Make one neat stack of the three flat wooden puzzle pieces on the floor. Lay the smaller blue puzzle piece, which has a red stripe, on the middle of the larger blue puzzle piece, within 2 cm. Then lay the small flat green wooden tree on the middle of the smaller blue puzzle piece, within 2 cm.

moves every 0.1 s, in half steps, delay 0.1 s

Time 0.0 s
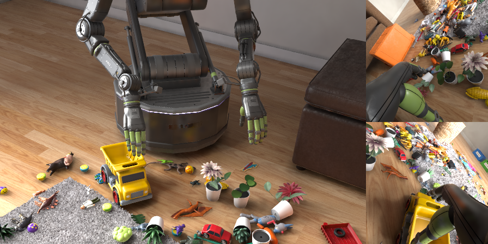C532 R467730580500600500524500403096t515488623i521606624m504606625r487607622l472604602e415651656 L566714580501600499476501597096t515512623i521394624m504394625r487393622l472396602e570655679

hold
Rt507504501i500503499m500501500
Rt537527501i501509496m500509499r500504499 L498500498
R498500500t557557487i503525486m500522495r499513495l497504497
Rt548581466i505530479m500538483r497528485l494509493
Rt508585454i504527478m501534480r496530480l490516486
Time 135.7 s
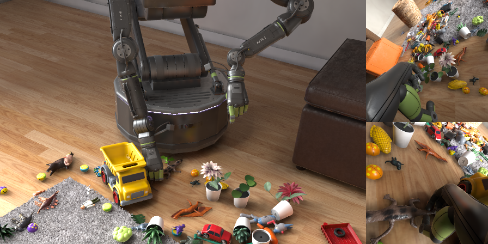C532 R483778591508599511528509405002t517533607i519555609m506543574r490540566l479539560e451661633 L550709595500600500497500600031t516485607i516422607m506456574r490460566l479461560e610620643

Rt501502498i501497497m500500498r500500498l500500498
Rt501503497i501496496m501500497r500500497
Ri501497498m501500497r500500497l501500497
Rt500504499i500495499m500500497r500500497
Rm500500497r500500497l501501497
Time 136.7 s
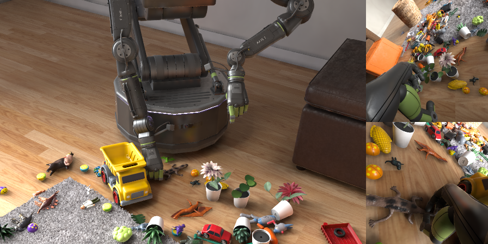C532 R483778591508599511528509405000t518534606i519553608m507543566r490541558l479540553e451661633 L550709595500600500497500600031t516485607i516422607m506456574r490460566l479461560e610620643

hold
Rm500501500r499501500l500501500
hold
hold
hold
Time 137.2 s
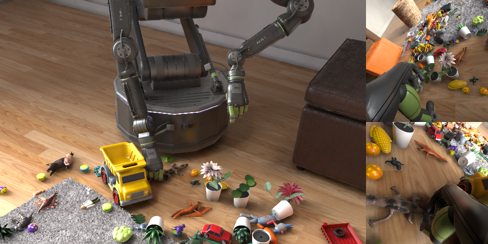C532 R483778591508599511528509405000t517534607i519553608m507545564r490542558l478541552e451661633 L550709595500600500497500600031t516485607i516422607m506456574r490460566l479461560e610620643

hold
hold
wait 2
Ri501497499m500500501
hold
hold
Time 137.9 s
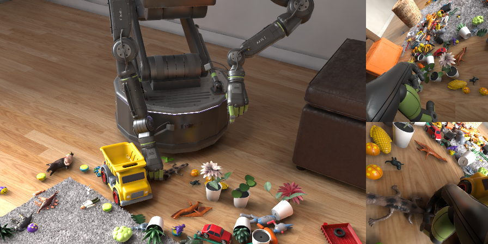C532 R483778591508599511528509405000t517534607i520552608m507545565r490542558l478541553e451661633 L550709595500600500497500600031t516485607i516422607m506456574r490460566l479461560e610620643

R502496500
R500490498e465504509
R499486496e457504509
R498482498e456502504
R500482500t501505498i500496498e459498499
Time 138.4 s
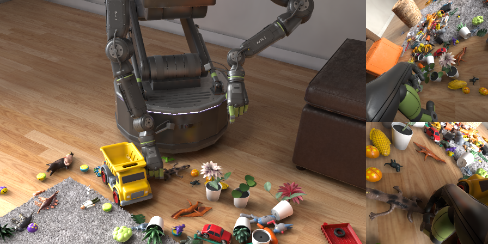C532 R484775590508599512528509404000t517535606i520552608m507545565r490542558l478541553e443661634 L550709595500600500497500600031t516485607i516422607m506456574r490460566l479461560e610620643

R500482502500500500500
R500480500t501506497i500495497m500500499r500501499l500500499
R500478500
R500476498m500500498r500501499
R500478500
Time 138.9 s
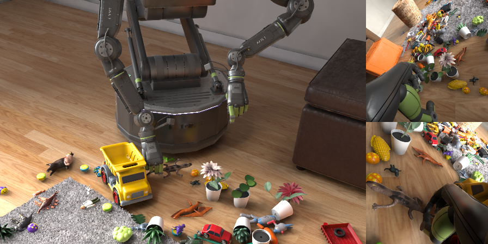C532 R484770591508599511528509404000t518536606i519553609m507545564r490543557l478541552e433660632 L550709595500600500497500600031t516485607i516422607m506456574r490460566l479461560e610620643

R500488500
R500496500
hold
hold
R504494499503502497500 L500498498501498504500
R511486498506502493500 L501494496501494506500
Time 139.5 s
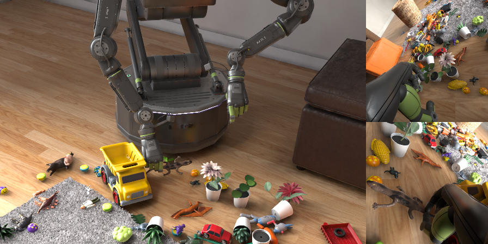C532 R483768591508599512528509404000t518536606i519553609m507545563r490543557l478541552e431659632 L550709595499600500497500600031t516485607i516422607m506456574r490460566l479461560e611620643

R515482499508502492500e491476449 L501492494500492508500
R515486505510502494500e504462419 L501494496502494509500
R518490512510502494500t500504498i501494496m500501499r500500499l500501499e525460417 L503496497503494507500
R512492511508500494500e538458422 L501494496503494507500
R487494493506502499500e541456429 L501494496502494509500
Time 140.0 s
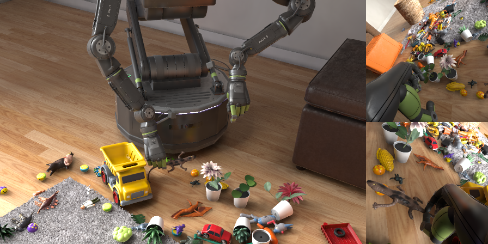C532 R489764592516597518527513405000t518536606i519553609m507545563r490543556l478542551e434650614 L550707593492600501491498600031t516485607i516422607m506456574r490460566l479461560e612619645

R478492487506504499500e526464450 L501494496500496508500
R491490494e510480474 L501494496501496506500
R500492500507502497500e504488484 L501494496501494506500
R506486501510502494500e495486485 L502492492502490511500
R511474498513504489500 L500486490504486519500
